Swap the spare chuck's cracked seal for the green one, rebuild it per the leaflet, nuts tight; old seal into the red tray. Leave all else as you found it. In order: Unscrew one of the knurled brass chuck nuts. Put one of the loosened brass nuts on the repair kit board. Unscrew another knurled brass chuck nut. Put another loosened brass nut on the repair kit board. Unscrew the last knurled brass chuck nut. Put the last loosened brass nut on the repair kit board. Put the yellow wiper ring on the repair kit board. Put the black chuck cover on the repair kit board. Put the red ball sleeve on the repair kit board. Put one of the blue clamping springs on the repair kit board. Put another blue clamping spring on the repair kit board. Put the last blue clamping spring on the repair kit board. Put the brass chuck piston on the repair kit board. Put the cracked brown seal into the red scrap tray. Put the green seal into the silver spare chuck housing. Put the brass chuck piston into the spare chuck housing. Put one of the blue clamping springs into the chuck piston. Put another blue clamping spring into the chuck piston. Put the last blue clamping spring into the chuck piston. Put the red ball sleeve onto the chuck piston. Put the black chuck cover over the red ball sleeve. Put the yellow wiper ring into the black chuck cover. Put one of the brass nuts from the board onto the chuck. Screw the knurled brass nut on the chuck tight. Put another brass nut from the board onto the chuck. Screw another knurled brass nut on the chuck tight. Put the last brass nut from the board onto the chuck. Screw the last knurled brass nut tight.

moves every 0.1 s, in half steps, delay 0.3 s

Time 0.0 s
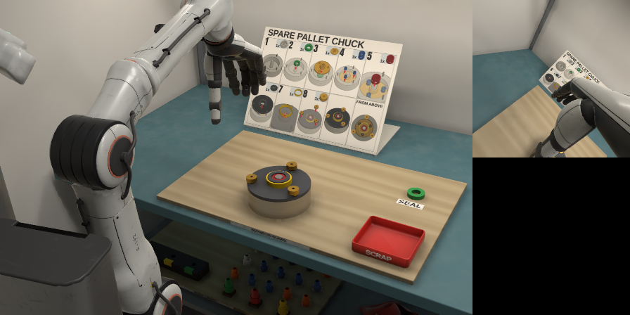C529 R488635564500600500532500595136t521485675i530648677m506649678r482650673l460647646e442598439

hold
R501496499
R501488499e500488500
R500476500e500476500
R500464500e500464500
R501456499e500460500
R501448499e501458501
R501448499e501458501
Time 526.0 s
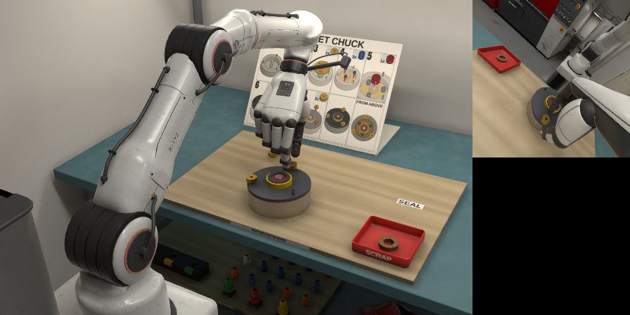C529 R523667551499600501468501405021t522537677i521597678m509562605r486557593l469556584e478581496

R499496497498392499500
R500494496499392497500
R500496496501396498500
R500496496501400498500
R499496497501406498500t500506500i500495500
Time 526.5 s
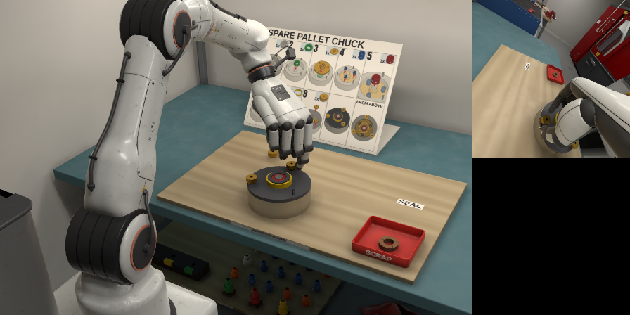C529 R523667551499600500563501422021t522537677i521597678m509562605r486557593l469556584e463565484

R499496497503414499500t500511500i501490500
R499502497503432499500t500502500i500498500
R499512497503454499500t500506499i500495499m500500497r500501497l501500498
R499516497503474499500t500502500i500497500m500500501r500500501l501500500
R499510497503490499500i500497500r500500501
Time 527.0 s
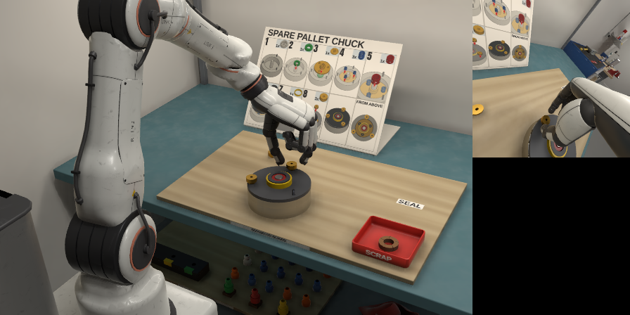C529 R524667551499600499600501502014t522542677i522592678m509562605r486557593l469556584e454553462

R501504498t500498500i500497500
Rt500502499i500499499m499500500
R501500498502504501500t500507498i500495498m500500496r500501496l500500497
R499498497503512499500t501510498i501494499m500499495r500500496
R498498499501522498500i501495499m500500495r500500496l501500496
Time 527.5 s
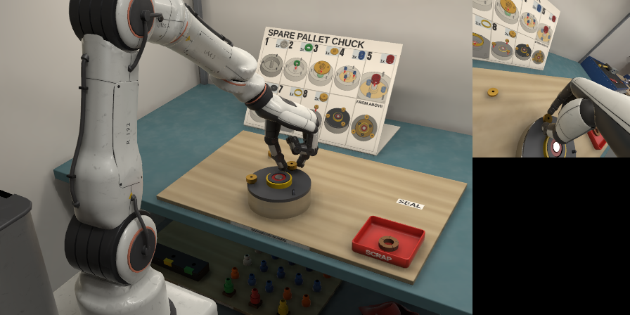C529 R524670551500600499597500525009t522544677i522588678m509562606r486557594l470556584e454552458

R498498499498534499500i501495499m500500495r500500496l501501496
R500498500499548502500i500494498m500500495r500500496
R500498500500560500500m500500496r499501496l501501497
R498498499498570499500m500500496r499501496l500501497
R498498499497572501500m500500496r500501496l500501497
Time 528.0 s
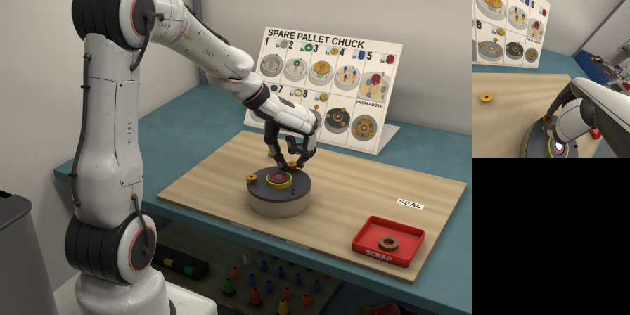C529 R524670550500600500600500509007t521546676i523587678m509562600r486557589l470556580e454553461

R500498500499572502500
R500498500500572500500m500500496r500501497l500501497
R498498499497574501500
R500498500499572502500m500501497r499502498
R500500500499574502500
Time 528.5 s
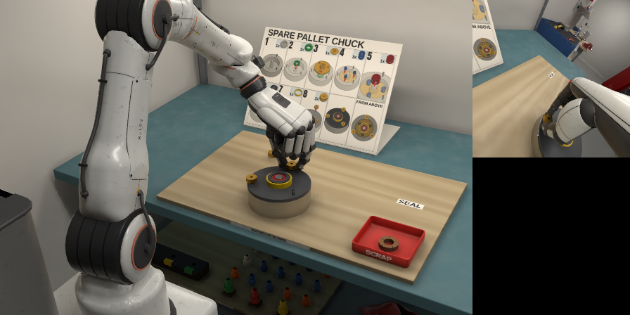C529 R523670551500600501586500449007t521546676i522587677m509562593r486558583l470558575e458559476

R500498500499572502500
R500498500499570502500m500501499r500502499
R500498500501572503500
R500498500501574503500
R500498500502574501500
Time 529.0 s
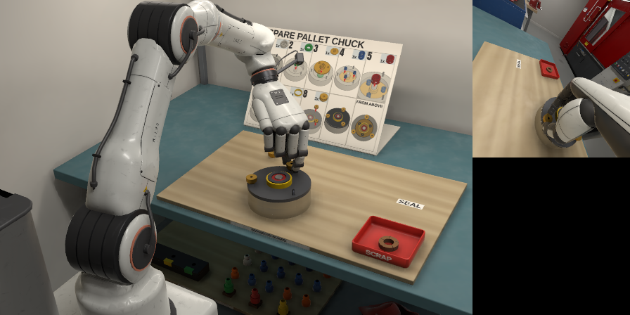C529 R523670551501600500534500406007t521546676i522588678m509563589r486560580l469559573e467571491

R500498500502572501500
R500498500501570503500
R501498498501572503500
R501498498502572501500
R501498498504570502500
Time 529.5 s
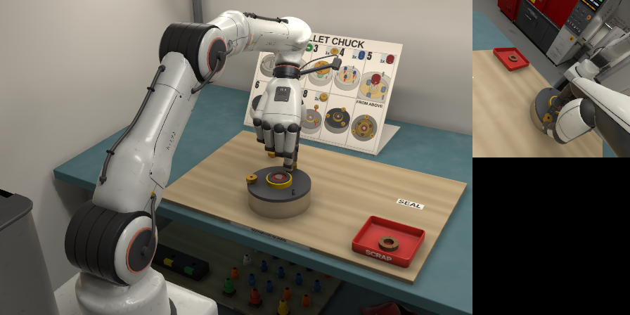C529 R523670551501600500466500406008t522547676i522588678m509564589r486561580l469559573e478582497

R501498498504570502500
R500498500504562500500
R500498500503554499500
R501496498504538500500
R499498497504526500500
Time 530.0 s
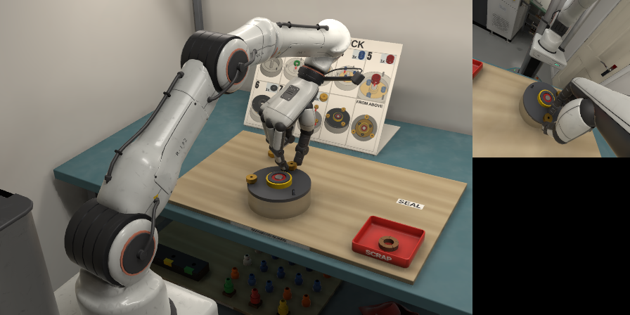C529 R524670552500600499415499448008t522547676i522588678m509564589r486561580l469559573e487585494

R498498499504516500500
R500496500502506501500
hold
R498498499
hold
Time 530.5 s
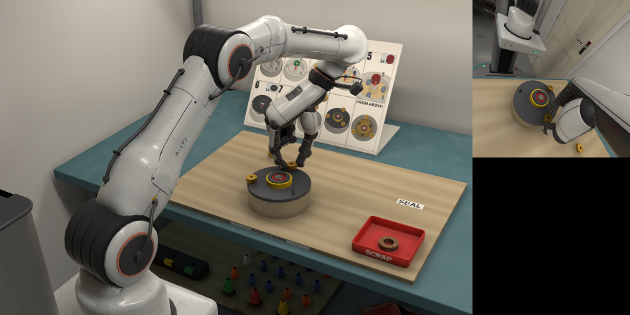C529 R524670552500600500402500480008t522547676i522588678m509564589r486561580l469559573e489581488

Rt500503499i500496499
Rt500501500i500501500
Rt500499500
Rt500499500i500502500
Rt500498500i500502500
Rt500497500i500503500
Rt500492500i500506500m500499506r500497504l500499502
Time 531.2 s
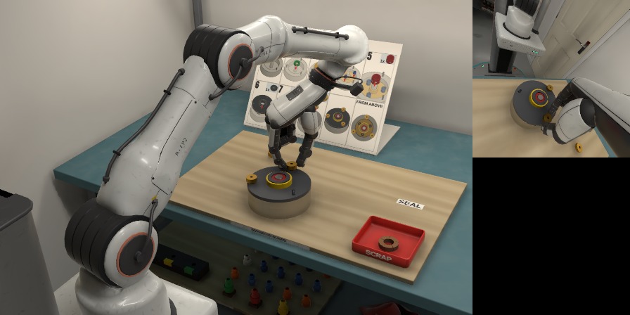C529 R524670552500600500402500480010t522545677i522589678m509564589r486561580l469559573e489581488

Rr500496505l501497508
Rt499495500m499498511r500497510l500499506
Rm499500507l500499503
R499492497500494500500m500501506r500500506l500500502
R499484497500482500500i499500500m500500503l501500502
R498480499500462500500m500500503r500500503l501500502
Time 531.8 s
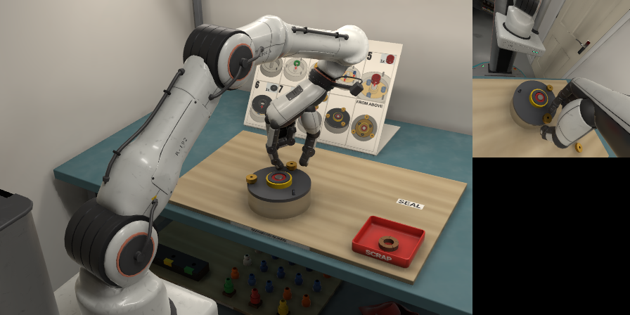C529 R524670552500600500402500480021t522537677i522596678m509562598r486557588l469557579e489581488

R498486499500442500500m500500503l500500502
R498492499498426499500m500500503l500500502
R496498498498416499500m500500503r500500501l500500502
R496500498498408499500
R497500496496402498500l501499501
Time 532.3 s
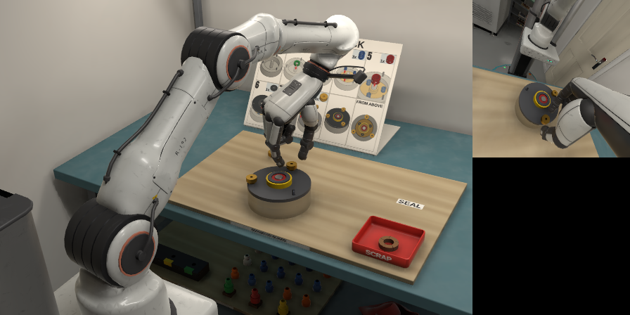C529 R524666552500600501415500448022t521536677i521597678m509562603r486557593l469557582e487583492

R496498495496398498500l501499501
R497498496496392498500
R500496496497394496500
R500496496499394497500
R497496496499394497500
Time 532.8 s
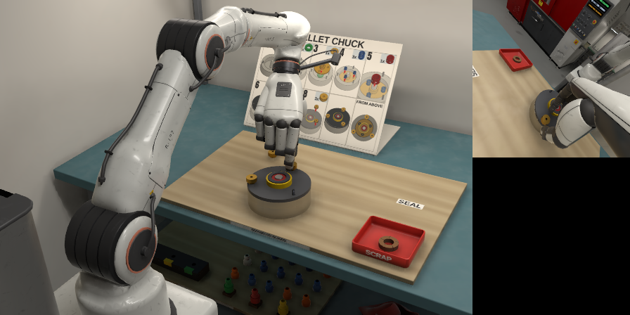C529 R523667551499600501489501401021t521536677i521597678m509562605r486557594l470556584e476580496

R499496497499394497500
R499496497501394498500
R500496496501398498500
R500496496501402498500t500504500i500497500
R499496497503412499500t500509500i500492500
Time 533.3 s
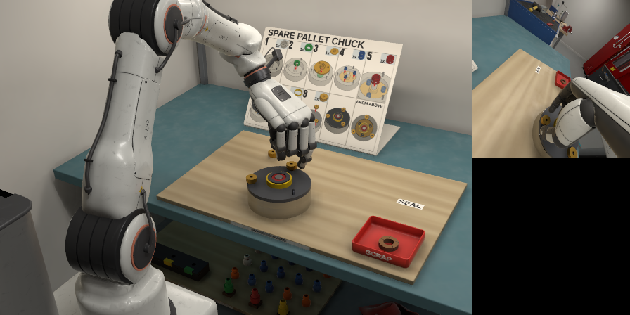C529 R524667551499600500578501438021t521536677i521597678m509562605r486557594l470556584e461563482

R499498497503426499500t500501500i500498500
R499508497504444497500t500505499i500495499m500500498r500500498l500500499
R499516497503464499500t500502500i500498500m499500500r499500500l500500501
R499514497503484499500t500504500i500497500l500500501
R501508498503496499500t500503500i500497500m500500501r500500501
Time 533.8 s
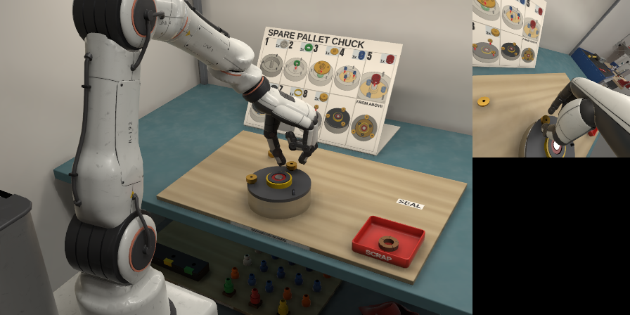C529 R524667551500600499599501514014t521541677i522592678m509562605r486557594l470556584e454553461

Rt500499500i500496500
Ri500496500
R499498497500508500500t500503499i500499499r500500499l501500499
R499498497500518500500t501508498i501496498m500500496r500500496l501500496
R498498499500530500500t501509498i501494498
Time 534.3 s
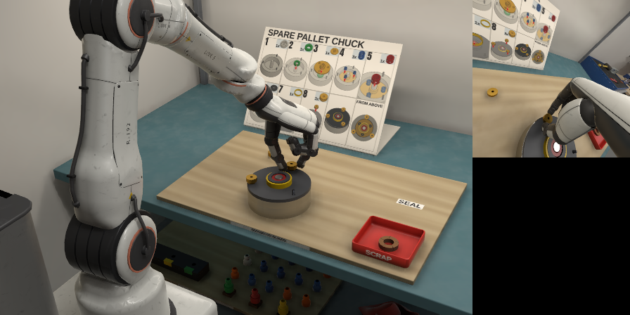C529 R524670551500600500597500525010t521544677i522588678m509562605r486557594l470556585e454552458

R498498499500542500500m500500495r500500496l501501496
R500498500500554500500m500500495r500500496l501501496
R500498500500564500500r500500496
R498498499498570499500t502508498m500500496r500501496l500501497
R498498499498572499500m500500496r500501496l500501497
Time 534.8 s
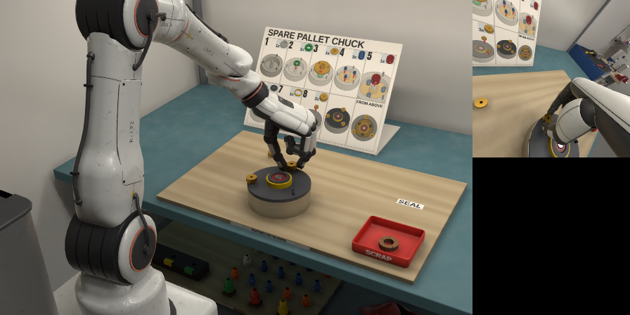C529 R524670550500600501600500498007t521546676i522587677m509562600r486557589l470556580e454553462

R499498502499574502500
R499498502499572502500m500500496r499501496l500501497
R500498500499572502500i501494498m500500496l500501497
R500498500499572502500
R500498500499574502500m500501497r500502498l500501499
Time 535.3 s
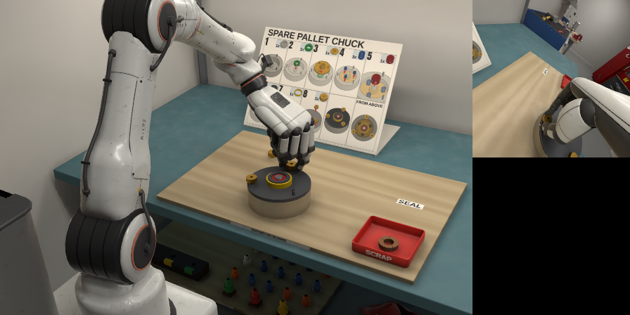C529 R523670551500600501577500436007t521546676i522587677m509562594r486558583l470558575e459561478

R500498500499574502500
R502498501499572502500
R502498501501572503500i500493498m500501499r499502499
R501498498502572501500
R501498498502574501500
